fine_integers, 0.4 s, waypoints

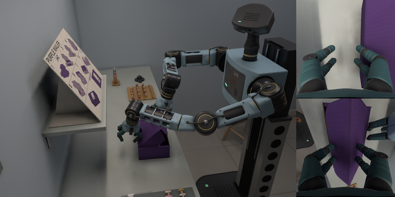R 479 -8 907, 29 -2 -96, 96 -6 29, 50, tips 19 -33 131, 19 33 131, -19 32 131, -19 -33 131. L 636 11 840, 15 -35 -92, -98 8 -19, 48, tips 19 32 131, 19 -33 131, -19 -32 131, -19 30 131. Base. Camera 665 1026 1620, -11 -87 -49, -99 15 -4
47929,-823,90730,21278,19914,2959,4978,1855,-3321,13122,1857,3277,13121,-1857,3240,13127,-1857,-3304,13120,63627,1081,83996,19752,-22107,5638,4835,1864,3196,13072,1857,-3259,13076,-1857,-3235,13095,-1857,3005,13063,0,0,0

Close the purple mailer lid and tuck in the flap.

48077,-852,87340,20689,19362,3781,4783,1898,-3198,13165,1857,3163,13078,-1857,3167,13133,-1857,-3166,13052,63717,1055,83964,19796,-22134,5686,4870,1864,3193,13075,1857,-3255,13081,-1857,-3185,13030,-1857,3398,13160,6,0,1
